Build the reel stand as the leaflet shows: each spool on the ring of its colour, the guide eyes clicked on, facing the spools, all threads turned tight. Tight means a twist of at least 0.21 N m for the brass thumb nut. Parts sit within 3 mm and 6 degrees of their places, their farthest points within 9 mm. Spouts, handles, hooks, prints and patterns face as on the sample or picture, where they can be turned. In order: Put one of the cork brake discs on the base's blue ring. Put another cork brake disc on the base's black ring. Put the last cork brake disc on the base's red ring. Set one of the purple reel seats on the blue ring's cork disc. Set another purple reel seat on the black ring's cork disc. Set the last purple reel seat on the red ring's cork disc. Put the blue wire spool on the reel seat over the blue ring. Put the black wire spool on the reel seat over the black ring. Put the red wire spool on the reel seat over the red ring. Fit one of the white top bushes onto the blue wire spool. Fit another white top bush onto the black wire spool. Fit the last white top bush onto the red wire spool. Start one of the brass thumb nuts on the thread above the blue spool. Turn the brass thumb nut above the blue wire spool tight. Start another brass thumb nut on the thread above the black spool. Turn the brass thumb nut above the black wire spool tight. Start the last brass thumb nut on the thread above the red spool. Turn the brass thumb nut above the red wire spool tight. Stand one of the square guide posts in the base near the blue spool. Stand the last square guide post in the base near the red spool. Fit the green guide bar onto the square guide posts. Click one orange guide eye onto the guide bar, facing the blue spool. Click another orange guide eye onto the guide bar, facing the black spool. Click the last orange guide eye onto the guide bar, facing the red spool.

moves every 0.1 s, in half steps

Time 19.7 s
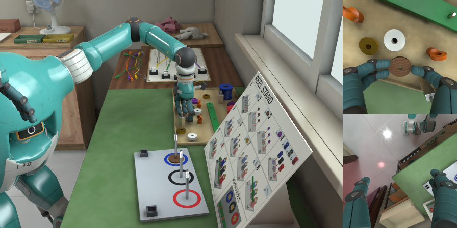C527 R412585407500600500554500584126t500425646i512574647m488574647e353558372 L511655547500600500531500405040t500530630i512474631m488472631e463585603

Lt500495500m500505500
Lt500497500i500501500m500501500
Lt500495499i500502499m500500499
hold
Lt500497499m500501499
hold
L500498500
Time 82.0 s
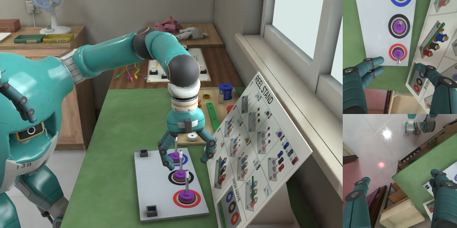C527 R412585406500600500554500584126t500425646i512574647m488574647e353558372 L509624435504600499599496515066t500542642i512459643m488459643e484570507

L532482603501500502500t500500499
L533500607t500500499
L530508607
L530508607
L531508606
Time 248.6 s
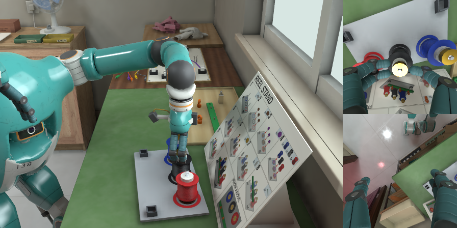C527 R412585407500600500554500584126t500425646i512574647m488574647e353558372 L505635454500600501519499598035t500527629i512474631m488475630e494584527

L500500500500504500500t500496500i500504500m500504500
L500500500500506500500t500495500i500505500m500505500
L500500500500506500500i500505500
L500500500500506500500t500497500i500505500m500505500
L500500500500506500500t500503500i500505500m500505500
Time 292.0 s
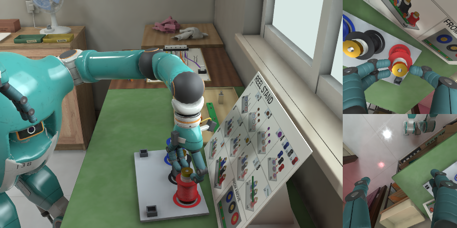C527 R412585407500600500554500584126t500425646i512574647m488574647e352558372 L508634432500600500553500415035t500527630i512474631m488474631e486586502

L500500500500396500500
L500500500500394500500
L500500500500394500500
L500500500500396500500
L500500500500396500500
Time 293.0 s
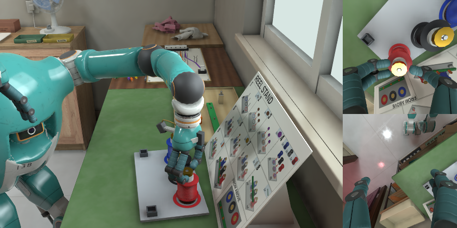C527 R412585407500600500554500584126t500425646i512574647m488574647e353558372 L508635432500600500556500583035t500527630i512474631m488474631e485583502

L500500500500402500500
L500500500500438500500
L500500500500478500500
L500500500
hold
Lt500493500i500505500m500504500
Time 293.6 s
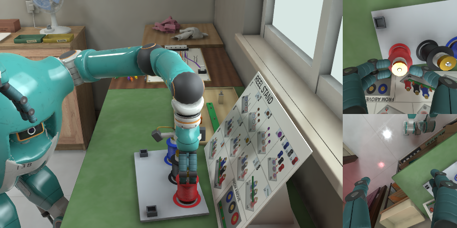C527 R412585407500600500554500584126t500425646i512574647m488574647e353558372 L508634432500600501502499600035t500527630i512474631m488474631e485583502

L500500500500502500500m500505500
L500500500500504500500i500506500m500505500
L500500500500506500500t500502500i500506500m500505500
L500500500500506500500i500506500m500505500
L500500500500506500500i500501499m500505500
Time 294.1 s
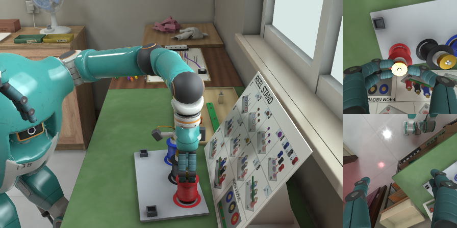C527 R412585407500600500554500584126t500425646i512574647m488574647e353558372 L508634432500600501506499600025t500523630i512481632m488481631e485583502

L500500500500508500500m500505500
L500500500500518500500t500496498i500504498m500503499
L500500500500536500500t500491496i500508497m500505497
L499502503500566500500t500488494i500511495m500508495
L499500503500592500500t500490495
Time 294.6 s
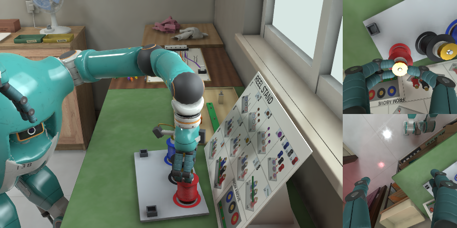C527 R412585407500600500554500584126t500425646i512574647m488574647e353558372 L508635431500600500536499593021t500521629i512482631m488484630e485583502

L500500500500602500500t500491496i500510496
L498500501500606500500t500490496i500511496m500508496
L499498503500606500500
L499500503502608499500t500491496i500510496m500507497
L501500502502608499500t500490495i500511495m500508496
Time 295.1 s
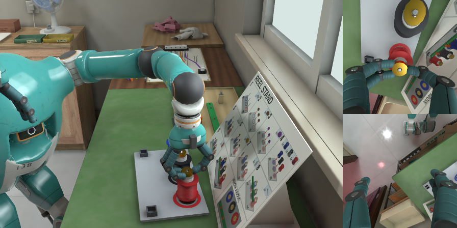C527 R412585406500600500554500584126t500425646i512574647m488574647e353558372 L508635431500600500598500522020t500521629i512483631m488484630e486585502

L501500502500606500500
L502500503500606500500
L502500503500608500500m500508497e500496504
L502500503500606500500
L502500503500606500500
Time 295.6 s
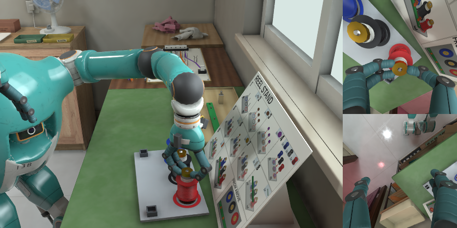C527 R412585407500600500554500584126t500425646i512574647m488574647e353558372 L508635431500600501570501429020t500521629i512483631m488484630e486585502

L504500502500606500500
L504500502499606498500
L504500502499606498500
L504500502500606500500
L503500501500606500500
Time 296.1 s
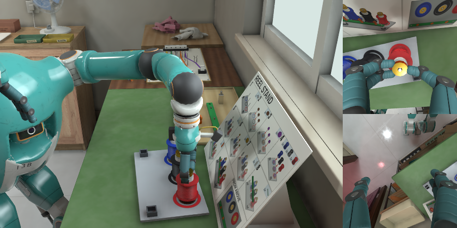C527 R412585407500600500554500584126t500425646i512574647m488574647e353558372 L508635432500600501478501402020t500521629i512483631m488484630e486586502

L504500500500606500500
L504500500500606500500
L504500500500606500500
L504500500500606500500
L502500499500606500500
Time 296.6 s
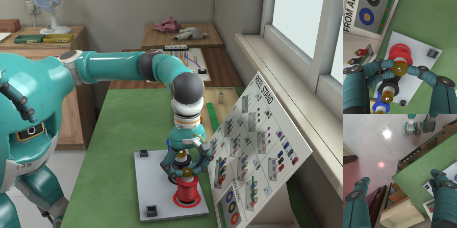C527 R412585407500600500554500584126t500425646i512574647m488574647e353558372 L508635432500600501406500466020t500521629i512483631m488485630e486587502

L502500499500608500500
L502500499500608500500
L501500497500606500500
L501500497500606500500
L499500498500606500500
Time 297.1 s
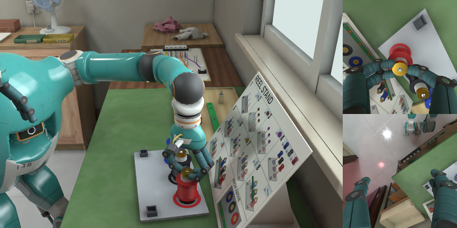C527 R412585407500600500554500584126t500425646i512574647m488574647e353558372 L508635432500600501421500561020t500521629i512483631m488485630e486588502

L500500500500600500500
L500500500500562500500
L500500500500522500500t500491496i500510495m500505497
Lt500493497i500508496m500504498
hold
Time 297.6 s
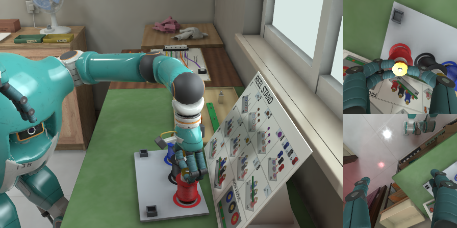C527 R412585407500600500554500584126t500425646i512574647m488574647e353558372 L508635432500600500458500591020t500521629i512483631m488484630e486589502

hold
L500500500500496500500t500496498i500505498m500502499
L500500500500490500500t500499500i500501500m500501500
L500500500500472500500t500501500i500499500m500499500
L500500500500448500500t500503500i500498500m500497500
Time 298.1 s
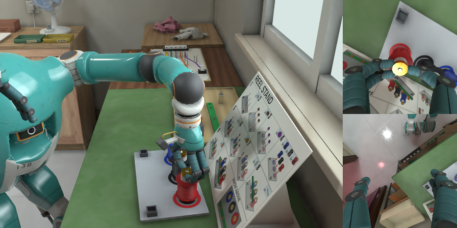C527 R412585407500600500554500584126t500425646i512574647m488574647e353558372 L508635432500600500444500583023t500523629i512481631m488483631e486588502

L500500500500422500500t500504500i500496500m500496500
L500500500500404500500t500506501i500493500m500491500
L500500500500396500500t500504500m500493500
L500500500500396500500t500501500e500494500
L500500500500396500500
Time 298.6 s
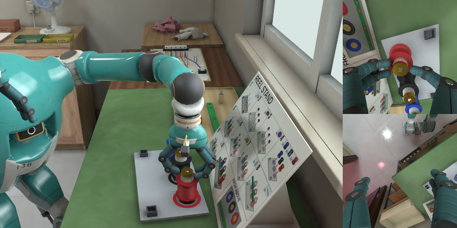C527 R412585407500600500554500584126t500425646i512574647m488574647e353558372 L508635432500600501400500507036t500528629i512474631m488475631e486588502

L500500500500394500500
L500500500500394500500
L500500500498394501500
L500500500498394501500
L500500500500394500500
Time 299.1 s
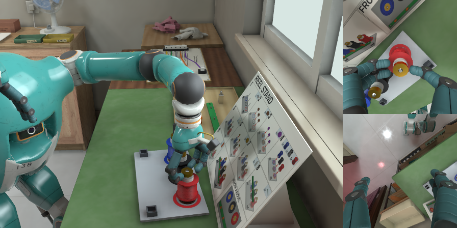C527 R412585407500600500554500584126t500425646i512574647m488574647e353558372 L508635432500600500441500419036t500527629i512474631m488474631e486587502

L500500500500396500500
L500500500500396500500
L500500500500394500500e498492501
L500500500500394500500
L500500500500394500500
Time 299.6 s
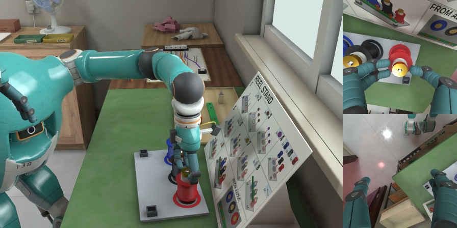C527 R412585407500600500554500584126t500425646i512574647m488574647e352558372 L508635432500600500535500406036t500527629i512474631m488474631e486586502

L500502500500396500500
L500500500500394500500
L500500500500394500500
L500498500500394500500
L500498500500396500500
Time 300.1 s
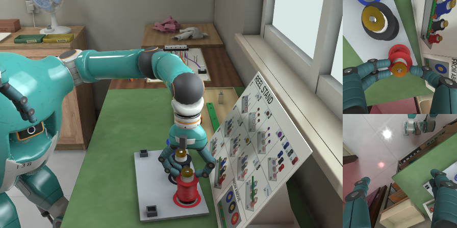C527 R412585407500600500554500584126t500425646i512574647m488574647e352558372 L508635432500600501598500478036t500527629i512474631m488474631e486585502

L500500500498394501500
L500502500498394501500
L500500500500394500500
L500500500500394500500e498490497
L500500500500394500500
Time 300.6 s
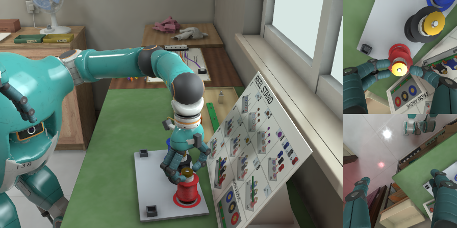C527 R412585407500600500554500584126t500425646i512574647m488574647e352558372 L508635432500600501571499570036t500527629i512474631m488474631e486584502

L500500500500396500500
L500498500500394500500
L500500500500402500500
L500500500498440501500
L500500500498478501500
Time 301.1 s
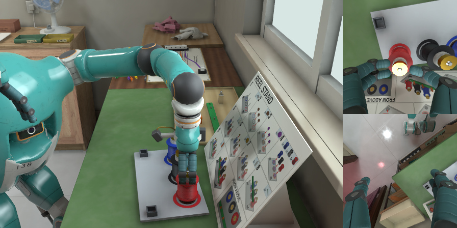C527 R412585407500600500554500584126t500425646i512574647m488574647e352558372 L508635432500600500503500600036t500527629i512474631m488474631e485583502

L500500500500496500500
hold
Lt500493500i500505499m500504500
L500500500500502500500i500506499m500505500
L500500500500506500500m500505500
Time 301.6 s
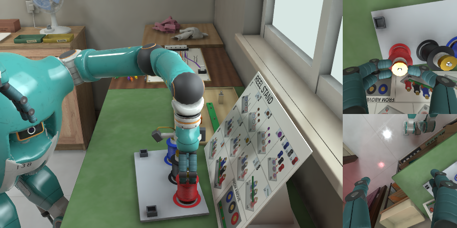C527 R412585407500600500554500584126t500425646i512574647m488574647e352558372 L508635432500600501503499600027t500522630i512478631m488478631e485583502

L500500500500506500500t500502500i500505500m500505500
L500500500500506500500i500505500m500505500
L500502500500506500500i500505500m500505500
L500502500500508500500i500499500m500505500
L501500502500518500500t500497499i500501499m500501499
